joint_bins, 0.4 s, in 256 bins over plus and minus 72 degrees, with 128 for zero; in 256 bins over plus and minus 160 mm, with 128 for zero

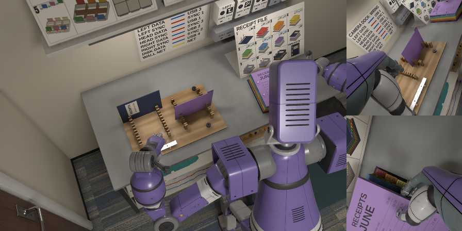R joints 98 76 -86 100 -87 56 -58, 510 -311 87, 30 79 -54, 2 -58 -82, 16, tips 15 34 123, 24 65 124, 7 64 124, -10 43 55. L joints 4 56 84 126 107 -115 -14, 240 420 301, 0 0 -100, -86 51 0, 96, tips 15 12 123, 21 -106 124, 4 -106 125, -13 -107 122. Torso joints 401. Base. Camera -190 449 1432, 45 -10 -89, -29 -96 -4

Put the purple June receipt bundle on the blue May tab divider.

131 126 127 135 106 138 143 37 128 128 128 128 127 127 128 127 128 128 128 128 128 128 128 128 128 128 128 255 128 128 128 128 128 128 128 128 128 128 128 128 128 128 128 128
